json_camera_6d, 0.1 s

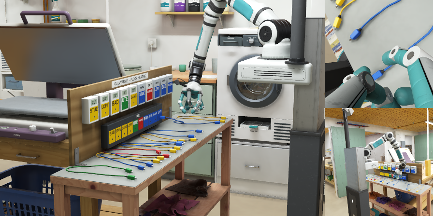R 129 16 2490, -18 91 -38, 34 42 84, 39, tips 0 28 100, 19 -6 146, 16 22 108, -16 22 108, -19 -6 146. Base. Camera 562, 0 -98 -18
{"arm": {"position": [0.129, 0.016, 2.490], "rotation": [-0.924, -0.021, 0.382, 0.338, 0.424, 0.840], "gripper": 0.039, "thumb": [0.000, 0.028, 0.100], "index": [0.019, -0.006, 0.146], "middle": [0.016, 0.022, 0.108], "ring": [-0.016, 0.022, 0.108], "little": [-0.019, -0.006, 0.146]}, "base": [0.000, 0.000, 0.000]}

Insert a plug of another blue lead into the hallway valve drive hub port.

{"arm": {"position": [0.134, 0.020, 2.474], "rotation": [-0.974, 0.006, 0.227, 0.210, 0.409, 0.888], "gripper": 0.039, "thumb": [0.000, 0.028, 0.100], "index": [0.019, -0.006, 0.146], "middle": [0.016, 0.022, 0.108], "ring": [-0.016, 0.022, 0.108], "little": [-0.019, -0.007, 0.146]}, "base": [0.000, 0.000, 0.000]}
